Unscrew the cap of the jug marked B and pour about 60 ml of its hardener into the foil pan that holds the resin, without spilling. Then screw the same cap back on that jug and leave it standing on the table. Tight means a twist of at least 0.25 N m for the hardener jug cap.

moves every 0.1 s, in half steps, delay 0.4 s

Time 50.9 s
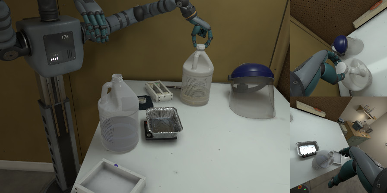C529 R457556463500600500566500425096t515488623i521606624m504606625r487607622l472604602e390516438 L568586536500600500402500480034t516479624i523428625m506431624r490459557l478459551e492552572

L494504501498422502500t502480495i498511498m500507498
L494504501500458500500t501497500i500502500m500501500
Lt501501500i500499500m500499500r500501500
Lt501502500i500498500m500498500
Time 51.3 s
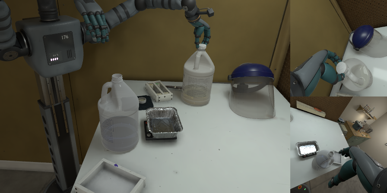C529 R458556463500600500566500425096t515488623i521606624m504606625r487607622l472604602e390516438 L568586536500600500439500421033t515478624i524428625m506431624r490458556l478458551e496539554

Lt501502500i500498500m500498500
Lt500502500i500497500m500497500
Lt500506500i500493500m500492501r500501502l500501502
Lt500508500i499493500m500491501r500501506l501502503
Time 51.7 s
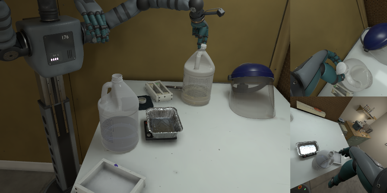C529 R457556464500600500566500425096t515488623i521606624m504606625r487607622l472604602e390516438 L568586536500600500455500411038t515481624i524427625m506430624r490458556l478458551e497539548

L494498499498500500500t500505500r500501505l501502505
Lm500496500l500501503
Lt500499500r500500502
Lr500500502l500500502
